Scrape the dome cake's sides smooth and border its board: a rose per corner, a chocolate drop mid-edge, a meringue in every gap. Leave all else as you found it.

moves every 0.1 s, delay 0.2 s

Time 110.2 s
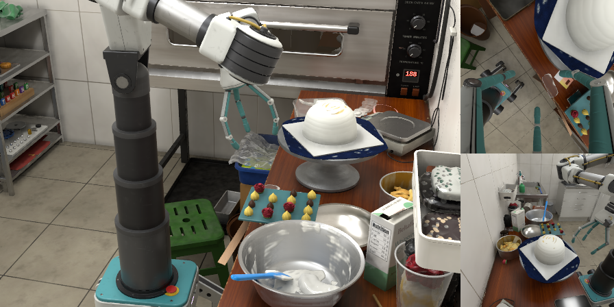C528 R508677616529595491521485403109t500439700i553531700m447531700e504595536

hold
hold
hold
hold
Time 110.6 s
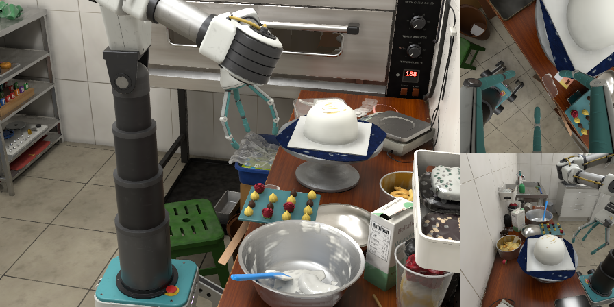C528 R508677616529595491521485403109t500439700i553531700m447531700e504595536

R499502501
R499505501
R499507501
R499506501
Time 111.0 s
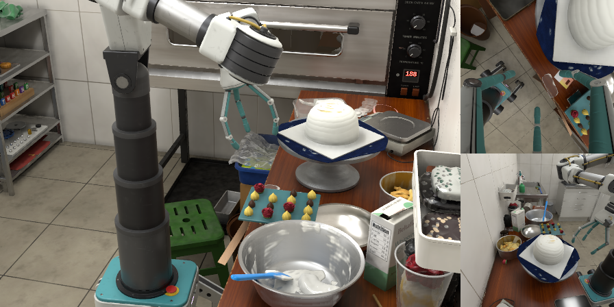C528 R508677616529595491521485403109t500439700i553531700m447531700e504595536

R499505501
R499504501
hold
hold
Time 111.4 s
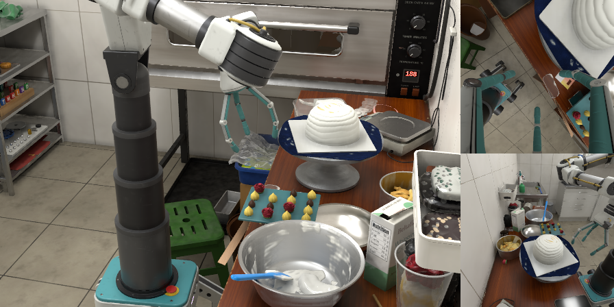C528 R508680616529595491521485403109t500439700i553531700m447531700e504596536

hold
hold
hold
hold
